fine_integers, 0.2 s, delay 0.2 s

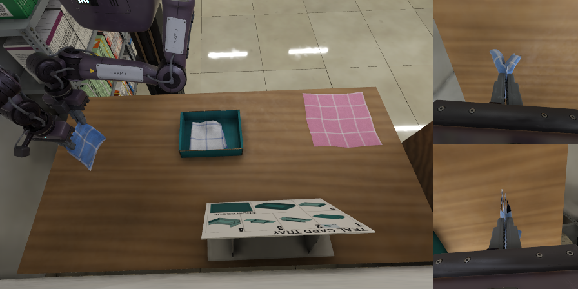R 448 -126 211, -4 0 -100, 3 -100 0, 3. L 351 -126 210, 17 1 -99, -3 100 0, 3. Base. Camera 742 401 871, -46 -7 -88, -11 99 -2
44815,-12554,21075,-31402,-515,643,289,35125,-12637,21047,-492,29713,112,253,0,0,0

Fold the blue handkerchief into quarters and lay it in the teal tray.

44891,-12728,21023,-31402,-505,628,250,35125,-12802,21004,-481,29720,110,0,-570,1411,39
